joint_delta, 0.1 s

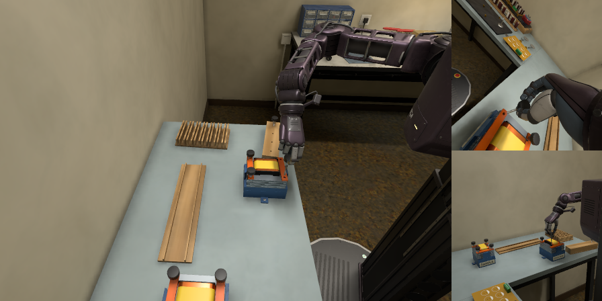R joints 89 21 -98 103 107 -50 -38, 390 93 180, 4 0 -100, -38 93 -1, 17, tips 13 25 104, 20 52 105, 5 56 105, -9 36 47, -18 35 43. Torso joints 749. Base. Camera 382 652 662, 25 -71 -66, -94 -34 1

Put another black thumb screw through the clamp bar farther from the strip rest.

R496500498500496504500485t499507498i500499500m499494498r500500500l500500500 B500500500
